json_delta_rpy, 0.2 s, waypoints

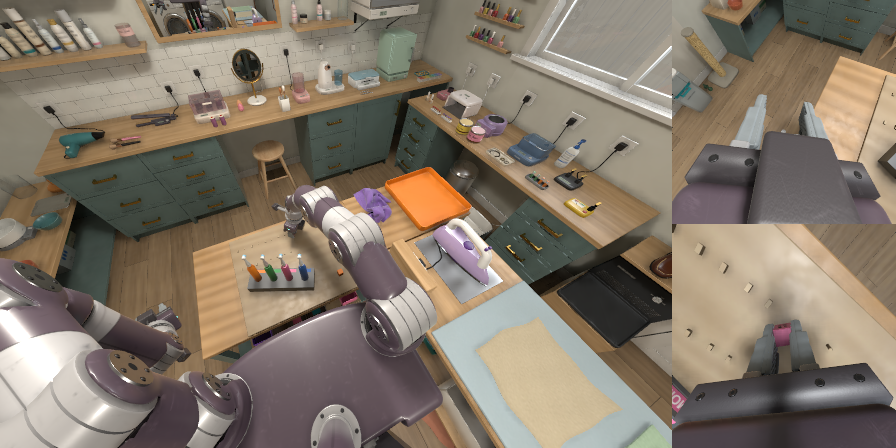R 599 -88 25, 15 16 -98, 75 -66 1, 19. L 366 366 216, 71 42 -57, 36 -91 -22, 44. Base. Camera 10 -30 869, 53 -25 -81, -42 -91 0

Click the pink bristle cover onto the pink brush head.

{"right": {"position": {"x": -19.7, "y": 7.0, "z": 43.1}, "rotation": {"roll": -0.2, "pitch": 0.1, "yaw": 0.0}, "grip": 0.12}, "left": {"position": {"x": 0.0, "y": -0.6, "z": 0.2}}, "base": {"forward": -0.2, "left": 0.2, "turn_left": 0.0}}
